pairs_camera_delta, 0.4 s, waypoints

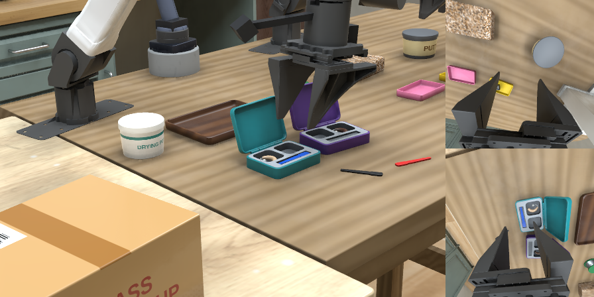R 94 -43 955, -5 95 30, -67 -26 70, 51. L 395 -261 1395, -7 90 42, 66 -28 70, 75. Camera 1273, -3 -93 -37

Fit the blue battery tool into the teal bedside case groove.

R: position x=+5 y=-30 z=-15 rotation rx=-0.9 ry=+0.6 rz=-1.4 grip=+1 | L: position x=+0 y=+0 z=+0
